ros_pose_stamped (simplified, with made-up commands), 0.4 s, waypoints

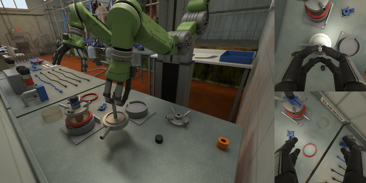R 566 -232 232, 40 -3 -91, 58 -76 28, 122, tips 18 -69 147, 18 69 147, -18 69 147, -18 -69 147. L 582 127 161, 7 -19 -98, -95 -32 -1, 3, tips 18 9 146, 18 -10 146, -18 -5 145, -18 5 145. Base. Camera 827 438 383, -67 -60 -44, -65 76 -4
right_pose: {position: {x: 0.5663, y: -0.2322, z: 0.2318}, orientation: {x: 0.920, y: 0.334, z: 0.189, w: 0.083}}
right_gripper: {position: 0.1224}
right_thumb: {thumb_x: 0.0184, thumb_y: -0.0694, thumb_z: 0.1466}
right_index: {index_x: 0.0184, index_y: 0.0690, index_z: 0.1465}
right_middle: {middle_x: -0.0184, middle_y: 0.0690, middle_z: 0.1465}
right_ring: {ring_x: -0.0184, ring_y: -0.0689, ring_z: 0.1465}
left_pose: {position: {x: 0.5817, y: 0.1270, z: 0.1609}, orientation: {x: 0.809, y: -0.579, z: 0.085, w: 0.057}}
left_gripper: {position: 0.0031}
left_thumb: {thumb_x: 0.0184, thumb_y: 0.0087, thumb_z: 0.1460}
left_index: {index_x: 0.0184, index_y: -0.0104, index_z: 0.1461}
left_middle: {middle_x: -0.0184, middle_y: -0.0047, middle_z: 0.1449}
left_ring: {ring_x: -0.0184, ring_y: 0.0047, ring_z: 0.1449}
base: {forward: 0.0000, left: 0.0000, turn_left: 0.000}

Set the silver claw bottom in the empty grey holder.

right_pose: {position: {x: 0.5660, y: -0.2323, z: 0.2319}, orientation: {x: 0.920, y: 0.334, z: 0.189, w: 0.084}}
right_gripper: {position: 0.1223}
right_thumb: {thumb_x: 0.0184, thumb_y: -0.0696, thumb_z: 0.1465}
right_index: {index_x: 0.0184, index_y: 0.0687, index_z: 0.1464}
right_middle: {middle_x: -0.0184, middle_y: 0.0687, middle_z: 0.1464}
right_ring: {ring_x: -0.0184, ring_y: -0.0687, ring_z: 0.1464}
left_pose: {position: {x: 0.5462, y: 0.1094, z: 0.1652}, orientation: {x: 0.636, y: -0.765, z: 0.064, w: 0.082}}
left_gripper: {position: 0.0000}
left_thumb: {thumb_x: 0.0184, thumb_y: -0.0194, thumb_z: 0.1284}
left_index: {index_x: 0.0184, index_y: 0.0298, index_z: 0.1184}
left_middle: {middle_x: -0.0184, middle_y: 0.0305, middle_z: 0.1188}
left_ring: {ring_x: -0.0184, ring_y: -0.0305, ring_z: 0.1188}
